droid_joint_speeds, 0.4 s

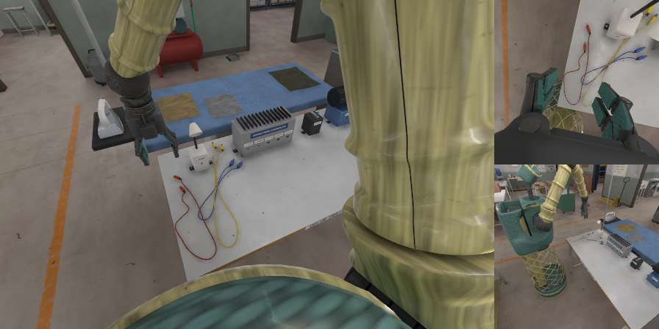R joints 151 0 27 113 -22 -40 43, 638 -1 307, 3 0 -100, -5 -100 0, 72. Torso joints 739. Base. Head -26 47. Camera 121 -35 738, 61 -30 -73, -44 -90 0

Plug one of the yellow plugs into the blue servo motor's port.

[-0.13, 0.07, -0.31, 0.18, -0.17, 0.39, -0.02, 0.36, 0.001, 0.000, 0.000, 0.000, 0.00, 0.00]
